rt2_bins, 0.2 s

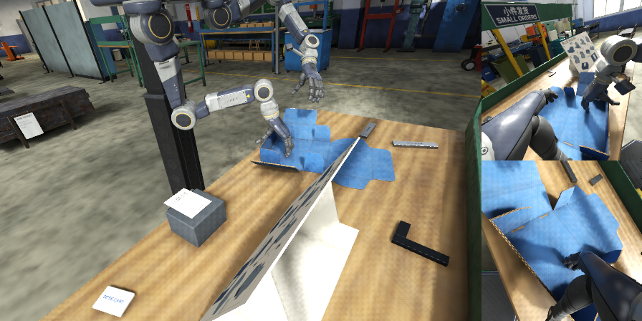R 390 -42 38, -36 -10 -93, 90 24 -37, 96, tips 14 -19 118, 21 106 124, 4 104 125, -13 107 122, -28 104 102. L 461 133 188, -27 -34 -90, -65 76 -10, 96, tips 15 28 114, 21 -120 115, 4 -119 117, -13 -121 113, -29 -118 91. Base. Camera 639 -867 521, -37 77 -53, 92 39 -8

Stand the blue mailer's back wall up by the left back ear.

0 128 128 128 128 128 128 0 128 128 128 128 128 128 128 128 128 128 128 128 128 128 128 135 123 129 126 151 158 0 128 116 134 128 133 130 128 131 129 128 128 128 129 130 130 128 128 128
